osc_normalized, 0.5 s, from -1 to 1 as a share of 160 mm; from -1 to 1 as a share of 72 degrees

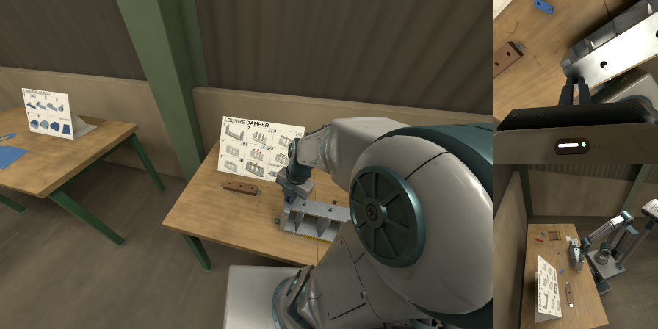R 351 15 177, 0 0 -100, -64 -77 0, 9. Base. Camera 5 154 680, 72 3 -69, 4 -100 0

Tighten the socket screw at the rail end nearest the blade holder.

[0.003, 0.004, -0.001, -0.003, 0.004, -0.824, 1.00, 0.000, 0.000, 0.000]
